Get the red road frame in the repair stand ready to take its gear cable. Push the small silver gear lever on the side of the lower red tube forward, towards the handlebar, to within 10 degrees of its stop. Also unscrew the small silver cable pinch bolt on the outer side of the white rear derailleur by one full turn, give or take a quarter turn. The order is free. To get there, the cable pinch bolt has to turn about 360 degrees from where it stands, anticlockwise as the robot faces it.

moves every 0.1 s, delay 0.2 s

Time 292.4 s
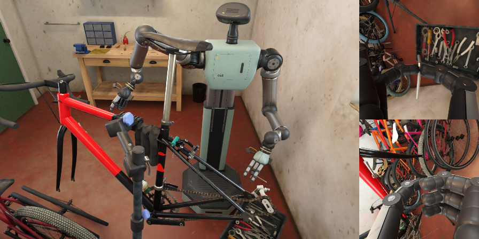C534 R404662516441562449511569572000t500500645i523511608m500511608r477511608e461557512 L606735456464585461558553562000t500510628i523414642m500493630r477422645e652686557

R501519501e501521499 L501520500e500521499
R501520501e501521499 L501521501e500520500
R502519501e501520499 L501519501e500520500
R502519501e501520499 L501519501e500520500
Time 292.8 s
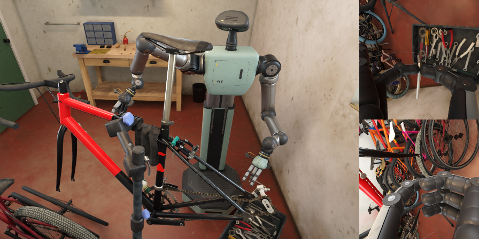C534 R404671516441562449511569572000t500500645i523511608m500511608r477511608e461566512 L606744456464585462558553562000t500510628i523414642m500493630r477422645e652695557

R501518501e501519499 L501518500e500520499
R501518501e501520499 L500519501e500520499
R501518501e501520499 L500519501e500520500
R501518501e501520499 L501519501e500520500
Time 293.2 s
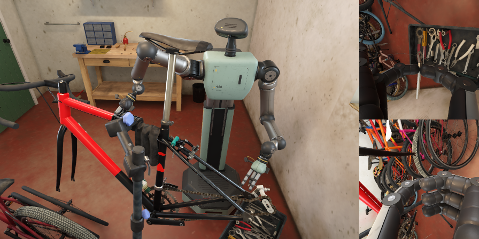C534 R404680516441563449511569572000t500500645i523511608m500511608r477511608e461575512 L606752456464585461558553562000t500510628i523414642m500493630r477422645e652704557

R501518501e501520499 L501519501e500520499
R501518501e501520499 L501518501e500520499
R501520501e500521499 L501520500e500520500
R501519502e501520499 L501519500e499520500
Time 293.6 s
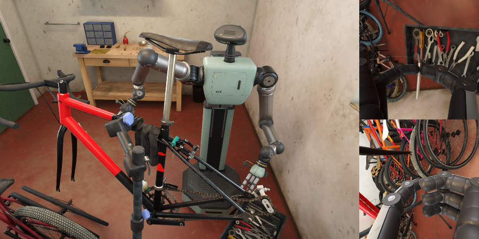C534 R404688516441562449511569572000t500500645i523511608m500511608r477511608e461584512 L606761456464585462558553562000t500510628i523414642m500493630r477422645e652712557

R501519502e500521499 L500520501e500520500
R501519501e501520499 L501520501e500520500
R501519501e501520499 L501519501e500520500
R501518501e501519499 L500518501e500520499
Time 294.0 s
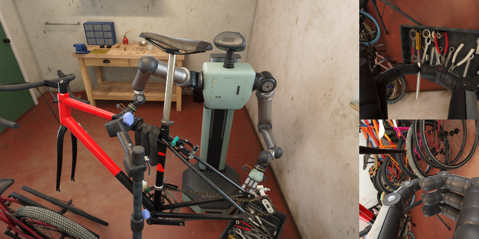C534 R404697516441563449511569572000t500500645i523511608m500511608r477511608e461593512 L606770456464585462558553562000t500510628i523414642m500493630r477422645e652721557

R501518501e501519499 L500518501e500520499
R501517501e502519499 L501518500e500520499
R501519501e501520499 L501520500e500521500
R501520501e500521499 L501521501e500521500
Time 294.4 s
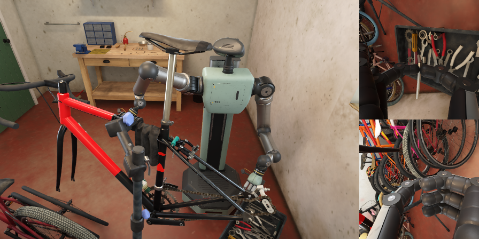C534 R404706516441563449511569572000t500500645i523511608m500511608r477511608e461601512 L606778456464585461558553562000t500510628i523414642m500493630r477422645e652729557

R501519501e500521499 L501520501e500520500
R501519501e501520499 L501520501e500520500
R501519501e501520499 L500519500e500521500
R501519501e501521499 L500520500e500521500
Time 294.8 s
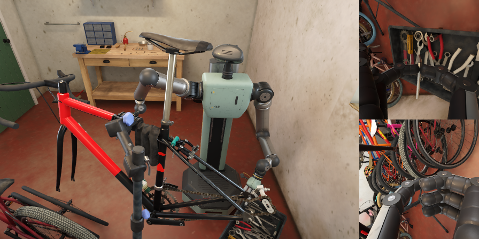C534 R404714516441563449511569572000t500500645i523511608m500511608r477511608e461610512 L606787456464585462558553562000t500510628i523414642m500493630r477422645e652738557

R501519501e501521499 L501519500e500520500
R501518501e501520499 L501519501e500520500
R501518501e501519500 L500518501e500520500
R501518501e501520500 L500519501e500520500
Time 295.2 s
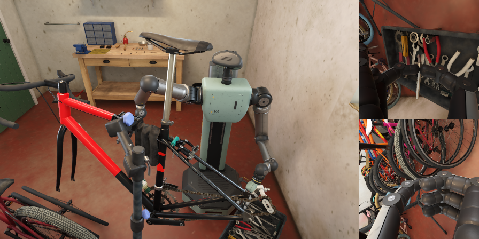C534 R404723516441563449511569572000t500500645i523511608m500511608r477511608e461619512 L606796456464585461558553562000t500510628i523414642m500493630r477422645e652747557

R501519501e501520499 L501519501e500520500
R501518501e501520499 L501518500e500520499
R501516501e502519499 L501517500e499521499
R501513501e505516498 L501514500e499520498
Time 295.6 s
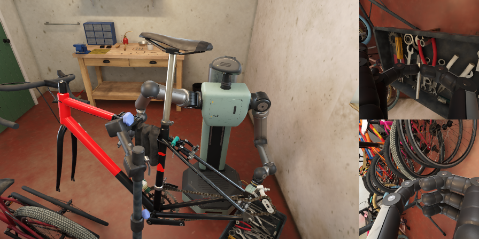C534 R404732516441563449511569572000t500500645i523511608m500511608r477511608e461627512 L606805456464585461558553562000t500510628i523414642m500493630r477422645e652756557

R501510501e504513498 L501511501e500516498
R501507501e502509499 L501507501e500510499
R501504501 L500503500e500504500
L500501500
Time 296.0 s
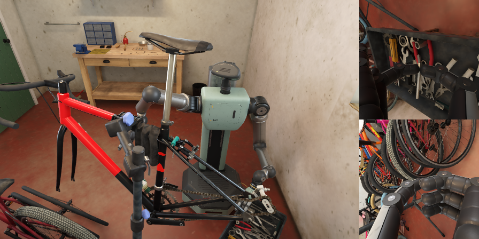C534 R404737516441563449511569572000t500500645i523511608m500511608r477511608e462634511 L606810456464585462558553562000t500510628i523414642m500493630r477422645e652764557

hold
hold
L501511499500499500500
L501523498
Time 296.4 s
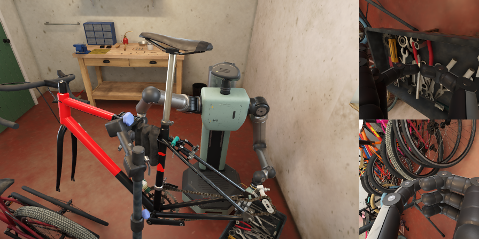C534 R404738516441563449511569572000t500500645i523511608m500511608r477511608e462635511 L606811456464585462558553562000t500510628i523414642m500493630r477422645e652765556

L501535497499498500500
L500541496499497500500
L500536496499497499500
L501525497499498499500
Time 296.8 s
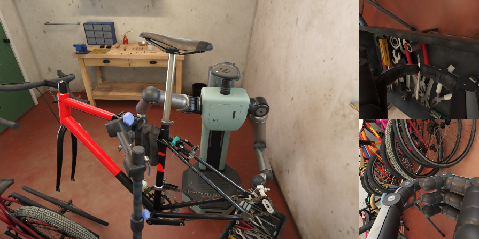C534 R404738516441563449511569572000t500500645i523511608m500511608r477511608e462635511 L606822455465585461556553564000t500510628i523414642m500493630r477422645e653765558

L501513499
hold
hold
hold
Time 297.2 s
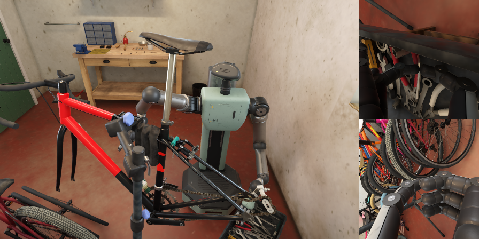C534 R404738516441563449511569572000t500500645i523511608m500511608r477511608e462636511 L606832454466585460555553565000t500510628i523414642m500493630r477422645e653765558

hold
hold
L499500500
hold
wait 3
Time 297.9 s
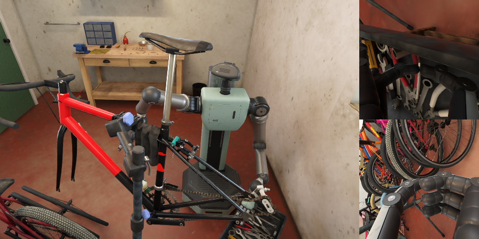C534 R404738516441563449511569572000t500500645i523511608m500511608r477511608e462636511 L606832454466585459555553565000t500510628i523414642m500493630r477422645e653765558

L500500500
L500502500
L501503501
L501502501
L500502501
L500502500
